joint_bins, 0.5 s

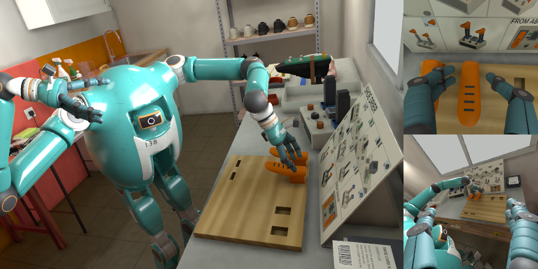R joints 37 67 48 137 -63 85 -53, 295 -225 445, 54 76 -37, 68 -65 -34, 126, tips 0 -75 146, 12 74 147, -12 74 147. L joints 86 47 -70 88 -120 85 -6, 604 176 100, 39 18 -90, 40 -92 -1, 56, tips 0 37 145, 12 -36 146, -12 -36 147. Torso joints 469. Base. Camera 1030 -527 644, -69 57 -44, 70 69 -20

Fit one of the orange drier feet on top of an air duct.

128 128 128 128 128 128 128 255 128 128 128 128 128 128 128 128 128 124 126 125 127 121 124 133 113 128 128 128 128 128 128 128 128 128 128 128 128 128
